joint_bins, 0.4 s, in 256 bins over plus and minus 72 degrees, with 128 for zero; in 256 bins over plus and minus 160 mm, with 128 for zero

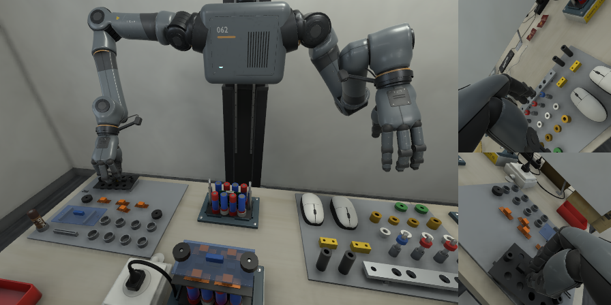R joints -32 98 -23 118 -8 -12 92, 396 -394 780, 1 0 -100, 99 16 1, 0, tips 17 41 123, 24 52 125, 6 59 123, -13 41 64. L joints -3 38 2 139 25 -103 10, 438 346 946, -13 27 -96, -98 11 16, 96, tips 17 13 122, 29 -106 123, 6 -107 125, -18 -107 121. Torso joints 637. Base. Camera 885 38 1190, -85 -10 -52, -11 99 -2

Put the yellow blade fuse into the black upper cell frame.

129 127 126 130 130 122 129 0 128 129 128 128 127 128 128 127 128 128 128 125 128 128 128 128 128 128 128 255 128 128 128 128 128 128 128 128 128 128 128 128 128 128 128 128
